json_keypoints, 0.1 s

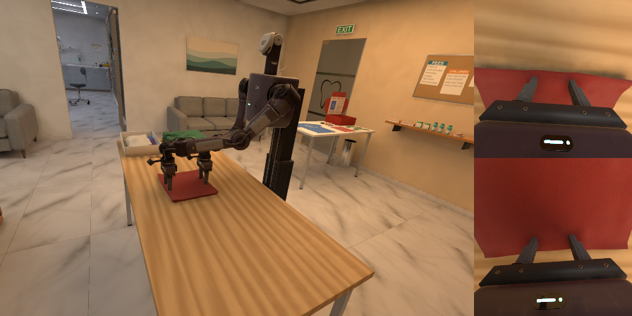R 405 36 818, 0 0 -100, 15 -99 0, 62. L 603 65 819, 0 0 -100, 15 -99 0, 62. Base. Camera 715 1164 1423, -38 -85 -36, -92 37 11
{"right": {"points": [404.8, 36.1, 938.5, 399.0, 76.8, 818.6, 411.6, -3.9, 818.4]}, "left": {"points": [602.8, 65.1, 938.7, 609.2, 25.0, 818.6, 596.8, 105.9, 818.8]}, "base": [0.0, 0.0, 0.000]}

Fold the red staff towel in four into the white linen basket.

{"right": {"points": [404.8, 36.0, 935.0, 399.3, 72.0, 815.0, 410.5, 0.3, 814.9]}, "left": {"points": [603.0, 64.7, 934.7, 608.4, 29.5, 814.6, 597.5, 100.5, 814.8]}, "base": [0.1, 0.0, 0.000]}
